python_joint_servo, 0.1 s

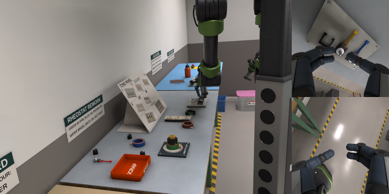R joints 63 -3 115 37 -106 56, 342 -559 110, 30 -39 -87, -46 -86 23, 27, tips 0 -23 130, 12 21 131, -12 21 131. L joints -49 22 72 -24 -57 -150, 508 -192 43, 8 3 -100, 92 -40 6, 26, tips 0 23 129, 12 -21 130, -12 -20 130. Torso joints 715. Base. Camera -637 1133 572, 77 -58 -28, -62 -78 -9
right.servo_j([1.093, -0.060, 2.007, 0.652, -1.851, 0.970])
right.gripper.move(0.027)
right.move_thumb(0.000, -0.023, 0.130)
right.move_index(0.012, 0.021, 0.131)
right.move_middle(-0.012, 0.021, 0.131)
left.servo_j([-0.848, 0.387, 1.261, -0.411, -0.996, -2.612])
left.gripper.move(0.026)
left.move_thumb(0.000, 0.023, 0.129)
left.move_index(0.012, -0.021, 0.130)
left.move_middle(-0.012, -0.020, 0.130)
torso.move(0.715)
base.move(0.000, 0.000, 0.000)

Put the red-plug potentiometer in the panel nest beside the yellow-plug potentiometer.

right.servo_j([1.093, -0.062, 2.010, 0.652, -1.852, 0.971])
right.move_middle(-0.012, 0.022, 0.131)
left.servo_j([-0.822, 0.210, 1.545, -0.534, -1.070, -2.431])
left.gripper.move(0.027)
left.move_middle(-0.012, -0.021, 0.130)
